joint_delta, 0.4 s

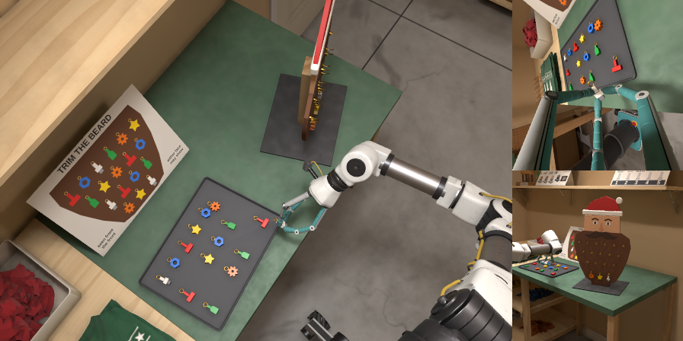R joints 6 56 -19 100 -83 64 -50, 454 -182 107, 17 70 -69, -48 -56 -68, 15, tips 0 -12 198, 15 8 199, -10 7 199. Torso joints 499. Base. Camera 195 87 1415, 31 -23 -93, -66 -75 -3

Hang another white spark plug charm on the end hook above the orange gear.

R329536677436621474258485t500506498i489492496m505501499 T501 B500500500
